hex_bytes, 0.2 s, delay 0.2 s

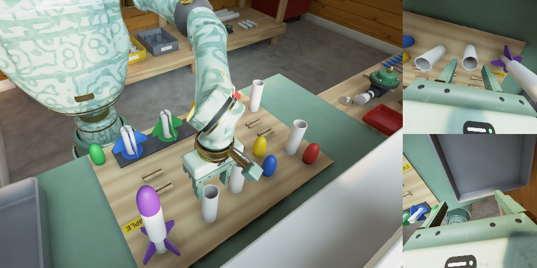R -475 371 253, 0 100 0, -90 0 -43, 110. L 27 463 295, 0 100 0, -83 0 -55, 57. Base. Camera 620, 1 71 70, 100 -1 0

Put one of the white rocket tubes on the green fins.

8008008008008008000007F98059258008008007AC800800800
